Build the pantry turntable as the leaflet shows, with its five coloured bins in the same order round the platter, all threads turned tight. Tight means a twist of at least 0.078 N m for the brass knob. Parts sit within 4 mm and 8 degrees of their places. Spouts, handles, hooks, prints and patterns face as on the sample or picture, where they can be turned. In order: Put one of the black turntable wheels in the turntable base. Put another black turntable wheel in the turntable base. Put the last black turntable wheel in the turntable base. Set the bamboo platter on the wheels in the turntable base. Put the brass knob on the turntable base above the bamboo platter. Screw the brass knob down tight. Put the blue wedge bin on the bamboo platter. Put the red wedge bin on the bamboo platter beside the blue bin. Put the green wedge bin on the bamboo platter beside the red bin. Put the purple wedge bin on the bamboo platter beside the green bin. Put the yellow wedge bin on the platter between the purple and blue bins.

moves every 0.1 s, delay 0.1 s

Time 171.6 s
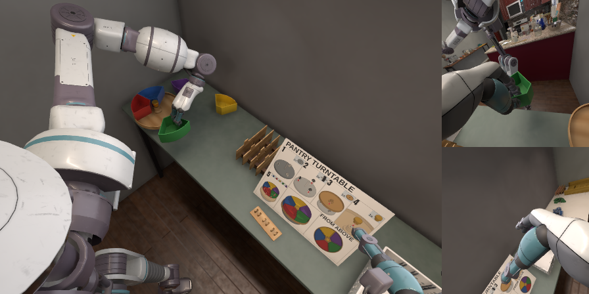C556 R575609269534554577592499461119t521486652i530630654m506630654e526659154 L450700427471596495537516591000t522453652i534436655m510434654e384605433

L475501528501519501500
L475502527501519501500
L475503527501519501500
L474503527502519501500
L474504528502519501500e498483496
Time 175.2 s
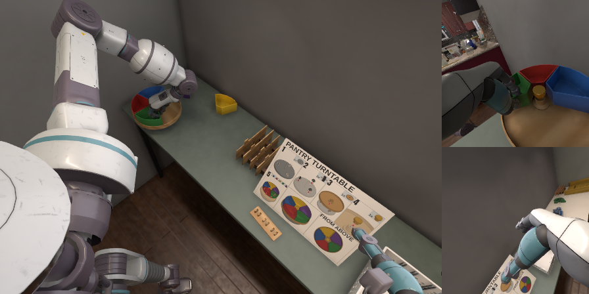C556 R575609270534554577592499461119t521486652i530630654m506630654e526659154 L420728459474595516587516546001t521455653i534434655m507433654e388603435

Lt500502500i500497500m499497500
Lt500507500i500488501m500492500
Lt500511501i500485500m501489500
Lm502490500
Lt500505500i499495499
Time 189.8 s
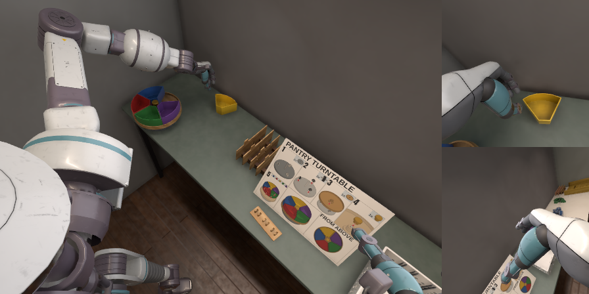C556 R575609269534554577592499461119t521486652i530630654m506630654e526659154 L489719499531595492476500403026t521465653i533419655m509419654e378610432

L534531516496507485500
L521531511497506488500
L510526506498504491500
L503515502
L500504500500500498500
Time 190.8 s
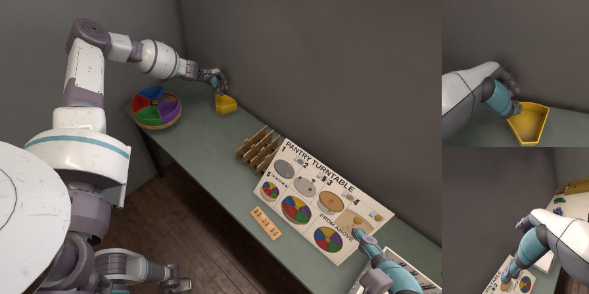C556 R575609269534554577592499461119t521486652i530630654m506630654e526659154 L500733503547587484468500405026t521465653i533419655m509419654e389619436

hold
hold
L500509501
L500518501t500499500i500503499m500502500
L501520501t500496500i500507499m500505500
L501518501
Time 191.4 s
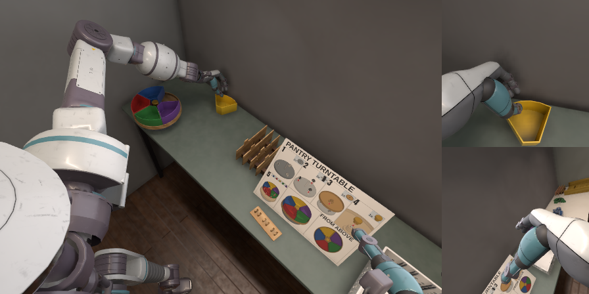C556 R575609269534554577592499461119t521486652i530630654m506630654e526659154 L500738503547587484468500405024t522465653i533420655m509420654e391623437

L500514500t500496500i500504500m500505500
L499510499t500496500i500504500m500505500
L499506500i500504500m500505500
L500504500t500496500i500504500m500505500
L500502500t500496500i500504500m500505500
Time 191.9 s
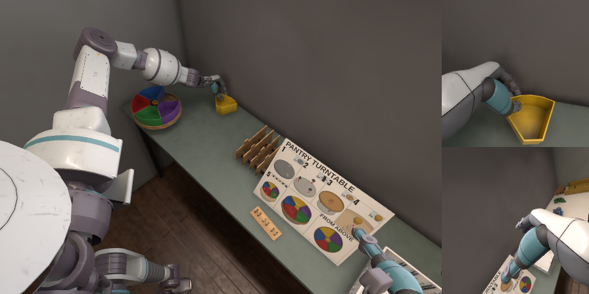C556 R575609269534554577592499461119t521486652i530630654m506630654e526659154 L500744503547587484468500405010t522459653i533428654m509428655e392627437

Lt500496500i500504500m500505500
Lt500496500i500504500m500506500
Lt499496500i500504500
Lt500499500i501500500m500501499
Lt501489496i499504498m499504497
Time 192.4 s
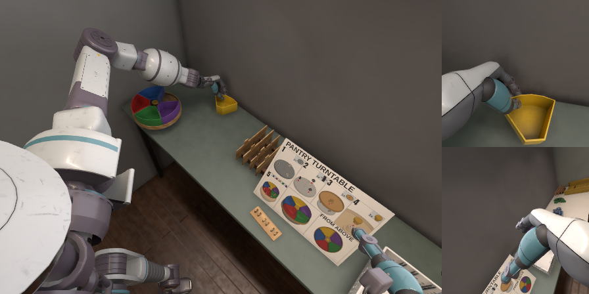C556 R575609269534554577592499461119t521486652i530630654m506630654e526659154 L500744503547587484468500405001t522455654i534433655m510434655e392627437

L500499500t502479492i498509496m498509495
L499492501t503472488i497513494m498513493
L498484500t503474489
L497481499499501500500t503474489i497513495m499514493
L496482499499502500500
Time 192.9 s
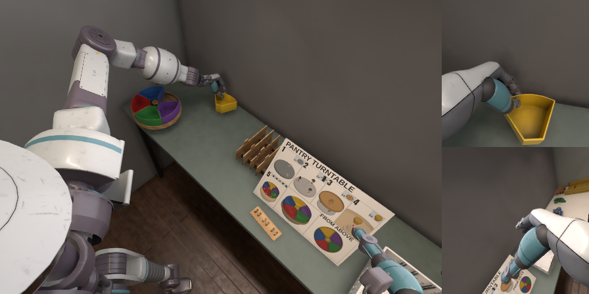C556 R575609270534554577592499461119t521486652i530630654m506630654e526659154 L499739504547587484468500405000t522452652i534434654m509434654e390622437

L496483500500502500500
L496482500500502500500
L495483499500502500500
L491484499500502500500
L488484499500502500500
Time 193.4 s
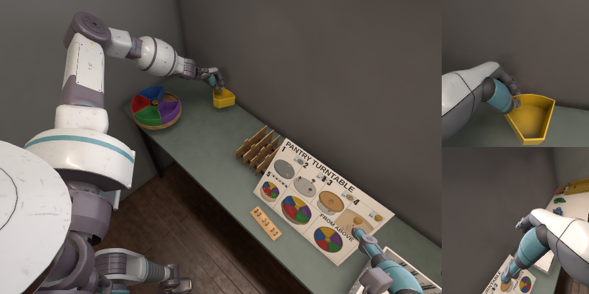C556 R575609270534554577592499461119t521486652i530630654m506630654e526659154 L496730503546587482464500407000t522452652i534434654m510435654e390611436

L486484499500502500500
L486484499499503500500
L485484500499503500500
L474479499499504500500
L463474498500505499500
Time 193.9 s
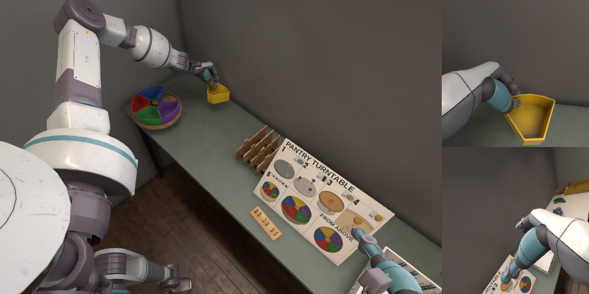C556 R575609270534554577592499461119t521486652i530630654m506630654e526659154 L488721503545587480460499408000t522452652i534434654m510435654e392595434

L454474497500505499500e488466487
L450477498500505500500e488470487
L448483498499505500500
L448488498499505500500
L448491498499506500500
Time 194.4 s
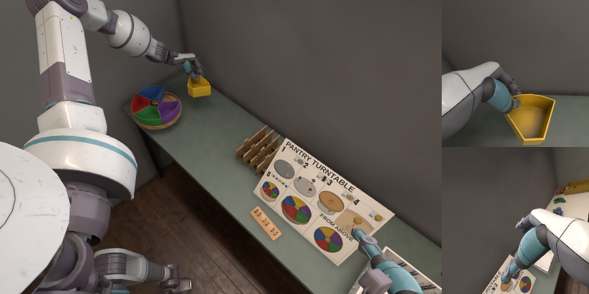C556 R575609269534554577592499461119t521486652i530630654m506630654e526659154 L463708502544587476452500412000t522452652i534434654m510435654e385580427

L448493498499506500500
L447498498499505501500
L449502498500505501500
L460507498500504500500
L473511499499503500500
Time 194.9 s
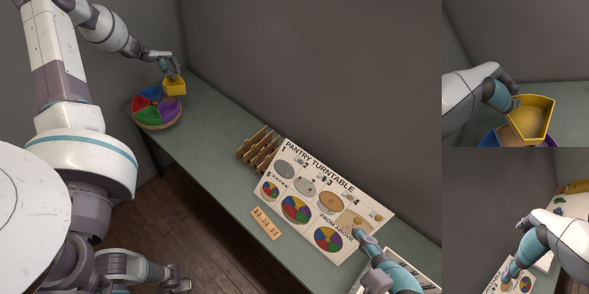C556 R575609269534554577592499461119t521486652i530630654m506630654e526659154 L436707500541587472444500417000t522452652i534434654m510435654e380578424

L487509500
L497504500
hold
hold
hold
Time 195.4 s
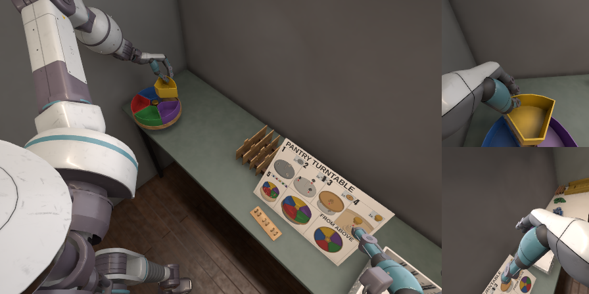C556 R575609270534554577592499461119t521486652i530630654m506630654e526659154 L431709500541586470442499418000t522452652i534434654m510435654e380579425

hold
hold
hold
hold
hold
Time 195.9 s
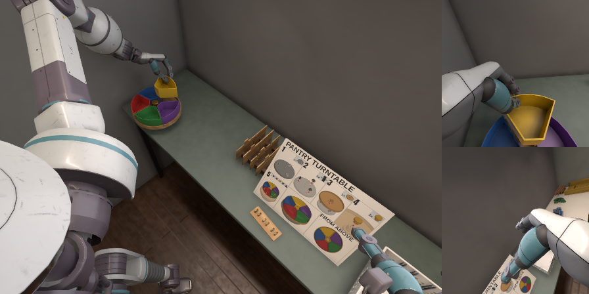C556 R575609270534554577592499461119t521486652i530630654m506630654e526659154 L430709500540587470442499418000t522452652i534434654m510435654e380579425

L499505500502501498500
L499510499503501496500e486514500
L499514499
L499514500
L501516501
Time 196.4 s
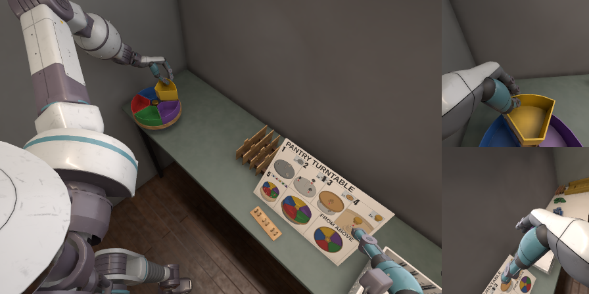C556 R575608269534554577592499461119t521486652i530630654m506630654e526659154 L430714500543586472442503419000t522452652i534434654m510435654e377585426

L501519500
L501520500
L500519500
L500517499
L499515500t502480493i498510496m498510495
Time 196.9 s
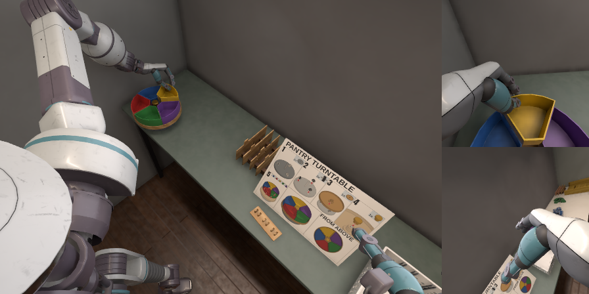C556 R575609270534554577592499461119t521486652i530630654m506630654e526659154 L430725500543586472441503419000t522452652i534434654m510435654e378593429

L500512500t501493498i499503499m499503499
L500509500t500501500i500499500m501500500
L500505500m501499500
L500503500i500499500
Lt500500499i500499500m500499500
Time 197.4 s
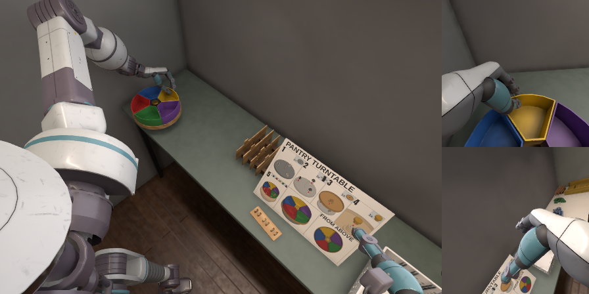C556 R575609269534554577592499461119t521486652i530630654m506630654e526659154 L430729500543586472442503419001t522455653i534432655m510433655e379596430

Lt500502500i500497500m500497500
Lt500507500i500492500m500491500
Lt500511500i500490500m499487499
Li500490500m499489500
hold
